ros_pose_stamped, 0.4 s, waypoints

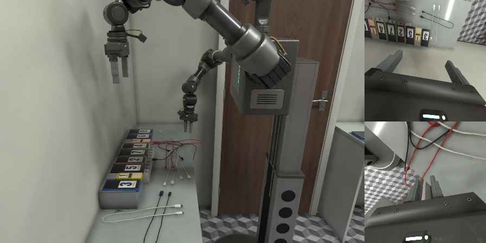R 351 -477 866, 5 9 -99, 88 -47 0, 26. L 571 182 1339, 0 0 -100, 0 100 0, 110. Base. Camera 299 1087 1502, 5 -94 -34, -100 -6 0
right_pose: {position: {x: 0.3510, y: -0.4774, z: 0.8664}, orientation: {x: -0.855, y: -0.515, z: -0.044, w: 0.027}}
right_gripper: {position: 0.0258}
left_pose: {position: {x: 0.5710, y: 0.1822, z: 1.3394}, orientation: {x: 0.000, y: -1.000, z: 0.000, w: 0.001}}
left_gripper: {position: 0.1100}
base: {forward: 0.0000, left: 0.0000, turn_left: 0.000}

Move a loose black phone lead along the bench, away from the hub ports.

right_pose: {position: {x: 0.3462, y: -0.3974, z: 0.8405}, orientation: {x: -0.955, y: -0.295, z: -0.026, w: 0.008}}
right_gripper: {position: 0.0118}
left_pose: {position: {x: 0.5714, y: 0.1825, z: 1.3392}, orientation: {x: 0.000, y: -1.000, z: 0.000, w: 0.001}}
base: {forward: 0.0001, left: 0.0000, turn_left: 0.000}
